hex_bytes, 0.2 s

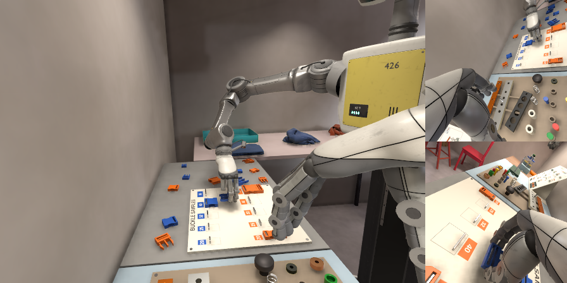R 54 384 742, 0 100 0, 7 0 -100, 41, tips 14 20 134, 25 78 135, 7 78 135, -11 47 60. L 134 158 195, 0 100 0, 74 0 -67, 104, tips 9 10 133, 25 -112 135, 6 -113 135, -11 -113 131. Base. Camera 1224, -1 23 97, 100 4 0

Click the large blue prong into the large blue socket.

7F580885580280F80FBEE800800800800800800800800800800800800800800800800800800000800800800800800800800800800800800800800800800
